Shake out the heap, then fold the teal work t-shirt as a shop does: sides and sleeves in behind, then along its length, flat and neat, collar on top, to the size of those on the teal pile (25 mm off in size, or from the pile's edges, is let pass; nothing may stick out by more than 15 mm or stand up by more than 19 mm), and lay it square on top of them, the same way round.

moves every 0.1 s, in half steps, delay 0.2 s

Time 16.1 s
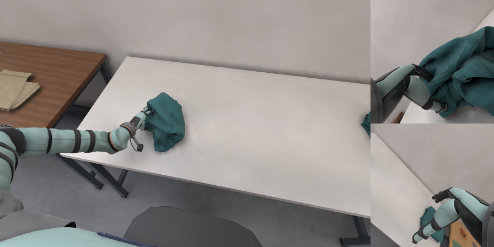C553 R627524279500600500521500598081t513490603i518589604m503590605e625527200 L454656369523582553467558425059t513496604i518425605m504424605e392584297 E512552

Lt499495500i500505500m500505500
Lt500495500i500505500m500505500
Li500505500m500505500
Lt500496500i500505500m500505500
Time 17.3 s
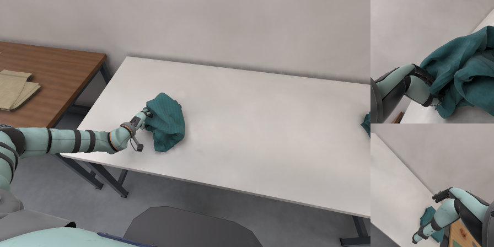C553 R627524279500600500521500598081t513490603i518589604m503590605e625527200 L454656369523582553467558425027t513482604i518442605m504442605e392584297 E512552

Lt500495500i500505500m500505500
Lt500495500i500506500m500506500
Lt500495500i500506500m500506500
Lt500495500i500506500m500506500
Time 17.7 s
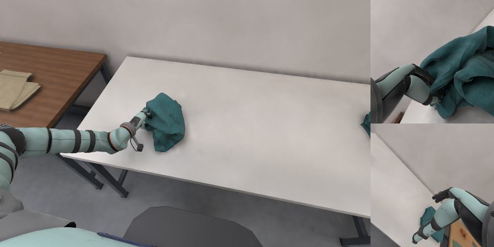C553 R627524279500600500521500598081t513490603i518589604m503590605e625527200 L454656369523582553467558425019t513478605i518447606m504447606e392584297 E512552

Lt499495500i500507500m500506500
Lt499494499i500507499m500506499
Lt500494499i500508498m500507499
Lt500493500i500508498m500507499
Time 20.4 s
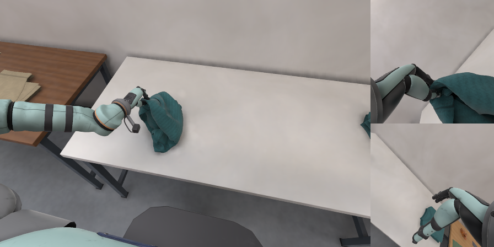C553 R627524279500600500521500598081t513490603i518589604m503590605e625527200 L459619367524580556468560427001t512472605i518459605m503458607e383562298 E512552

L512416497508498496500
L510418497506498498500
L510418497506500498500
L512416497508500496500
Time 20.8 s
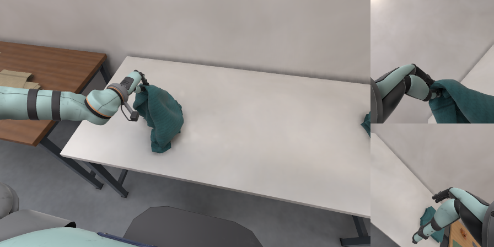C553 R627524279500600500521500598081t513490603i518589604m503590605e625527200 L461599367525576560470565430001t512472605i518459605m503458607e381551297 E512552

L512418497508498496500e500462500
L512420497506498498500
L510434497504500498500
L508452496504500498500
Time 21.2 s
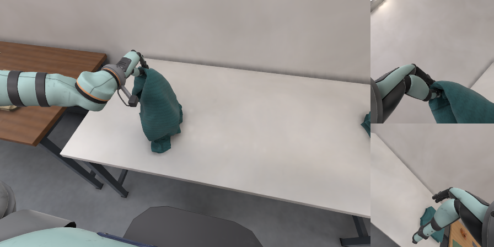C553 R627524279500600500521500598081t513490603i518589604m503590605e625527201 L464581367526572564472569433001t512472605i518459605m503458607e381543297 E512552

L504474498
L498490498
L498496498
hold
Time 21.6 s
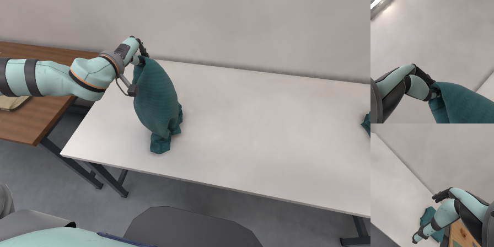C553 R627524279500600500521500598081t513490603i518589604m503590605e625527201 L466575366526571565473570434001t512472605i518459605m503458607e381540297 E512552

hold
hold
hold
L498496496
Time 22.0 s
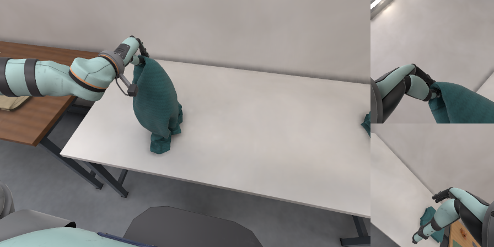C553 R627524279500600500521500598081t513490603i518589604m503590605e625527200 L466575366526571565473570434001t512472605i518459605m503458607e381540297 E512552

hold
hold
hold
hold
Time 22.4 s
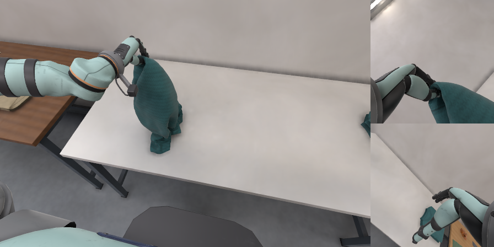C553 R627524279500600500521500598081t513490603i518589604m503590605e625527200 L466575366526571565473570434001t512472605i518458605m503458607e381540296 E512552

hold
hold
hold
hold
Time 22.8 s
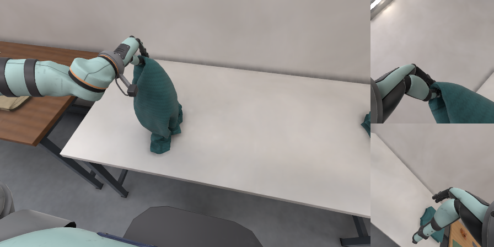C553 R627524279500600500521500598081t513490603i518589604m503590605e625527200 L466575366526571565473570434001t512472605i518458605m503458607e381540296 E512552

hold
hold
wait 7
L506478498502500498500
L516456499502502498500
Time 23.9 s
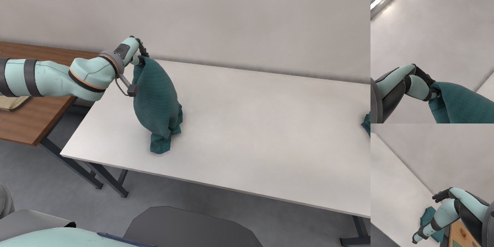C553 R627524279500600500521500598081t513490603i518589604m503590605e625527200 L466575366526571565473570434001t512472605i518458605m503458607e381540296 E512552

L526434499502504500500
L532416500504504498500
L536408498504504498500e515462513
L534408498504504498500e519458513
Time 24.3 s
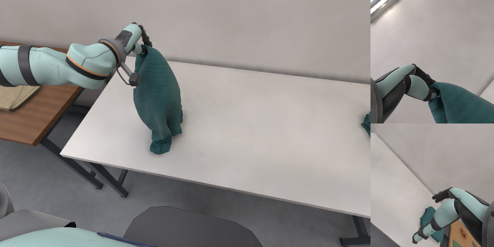C553 R627524279500600500521500598081t513490603i518589604m503590605e625527200 L471562367528570566473572436001t512472605i518458605m503458607e383536298 E512552

L534408500504504498500
L532408500504504498500
L532408500506504498500
L530406500
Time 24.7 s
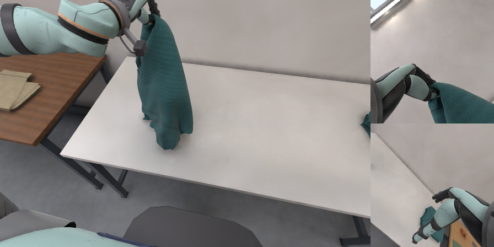C553 R627524279500600500521500598081t513490603i518589604m503590605e625527200 L478545367531568567471573438001t512472605i518458605m503458607e386530301 E512552

L530406498504504496500e527460512
L530406498504504496500
L530408498504504498500
L528408500506504498500
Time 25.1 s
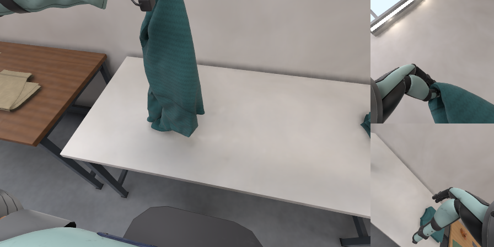C553 R627524279500600500521500598081t513490603i518589604m503590605e625527200 L486525367534565568471576441001t512472605i518458605m503458607e392522303 E512552

L528406500506504496500
L528406500504504496500
L526408499504504498500e534462504
L524406497506504498500e534462502
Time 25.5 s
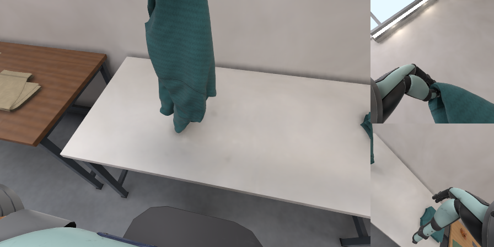C553 R627524279500600500521500598081t513490603i518589604m503590605e625527200 L493505367537563569471578444001t512472605i518458605m503458607e398514306 E512552

L524406497506506496500e538466504
L524406497506506496500
L524406499506504496500i497522488
L522408499506504496500
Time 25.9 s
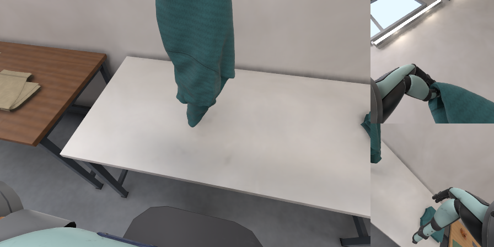C553 R627524279500600500521500598081t513490603i518589604m503590605e625527200 L500482367541560569470580448001t512472605i518458605m503458607e409504306 E512552

L516426497
L510446497504502498500
L504468496
hold
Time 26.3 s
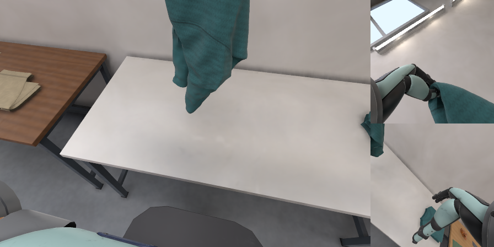C553 R627524279500600500521500598081t513490603i518589604m503590605e625527200 L504467367543558569469581451001t512472605i518458605m503458607e416499306 E512552

hold
hold
hold
hold
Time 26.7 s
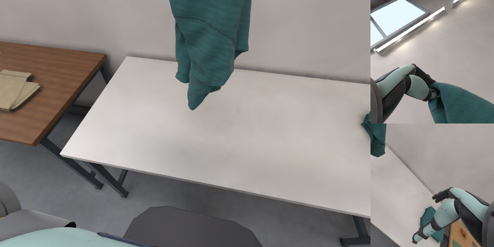C553 R627524279500600500521500598081t513490603i518589604m503590605e625527200 L505465367543557570470582452001t512472605i518458605m503458607e418498306 E512552

hold
L494498498
L494498498
hold
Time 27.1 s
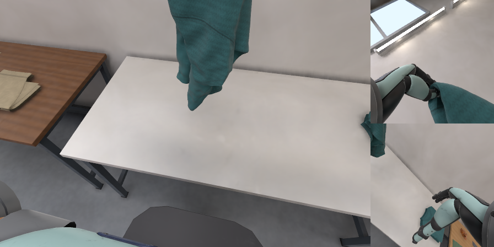C553 R627524279500600500521500598081t513490603i518589604m503590605e625527200 L505465367543557570470582452001t512472605i518458605m503458607e418498306 E512552

hold
hold
E497491
E491467
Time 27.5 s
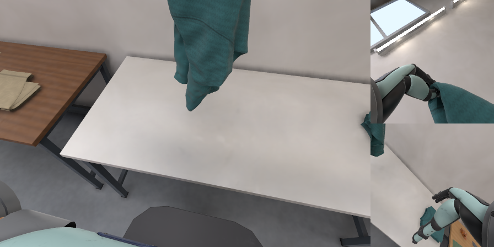C553 R627524279500600500521500598081t513490603i518589604m503590605e625527200 L505465367543557570470582452001t512472605i518458605m503458607e418498306 E512552

L496496496 E483437
E477415
E476412
E482432
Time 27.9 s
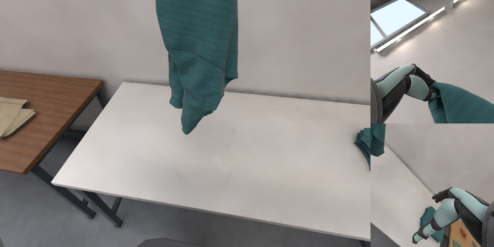C541 R624528284500600500515500599081t513490603i518589604m503590605e626531205 L497470364539557572473582450001t512472605i518458605m503458607e413503299 E509540

hold
hold
hold
hold
